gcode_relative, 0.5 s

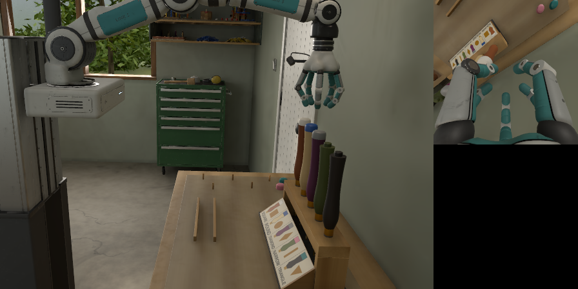R 792 -18 1242, 2 -1 -100, 100 0 2, 56, tips 0 -36 146, 34 -11 146, 21 29 146, -21 29 146, -34 -11 147. Base. Camera 469 -1127 1418, 2 96 -27, 100 -1 3

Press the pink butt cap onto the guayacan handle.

G91 G1 X11.8 Y118.4 Z-84.2 A1.6 B-1.4 C-4.6 S55.7
